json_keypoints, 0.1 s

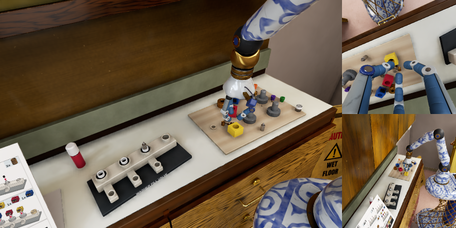R 400 -168 115, 6 1 -100, 97 25 6, 24, tips 0 -20 146, 17 10 147, -18 10 146. Base. Camera 198 358 562, 53 -58 -62, -78 -61 -9
{"arm": {"points": [393.3, -168.6, 234.4, 378.9, -173.5, 113.3, 421.7, -162.4, 115.9], "thumb": [0.0, -19.9, 146.4], "index": [17.4, 10.2, 146.9], "middle": [-17.6, 9.9, 146.5]}, "base": [0.0, 0.0, 0.000]}

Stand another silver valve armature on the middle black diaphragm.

{"arm": {"points": [365.1, -207.6, 231.4, 347.0, -212.6, 110.8, 389.6, -201.5, 112.0], "thumb": [0.0, -20.0, 146.4], "index": [17.1, 10.1, 146.8], "middle": [-17.2, 10.4, 146.5]}, "base": [-0.1, 0.1, 0.000]}
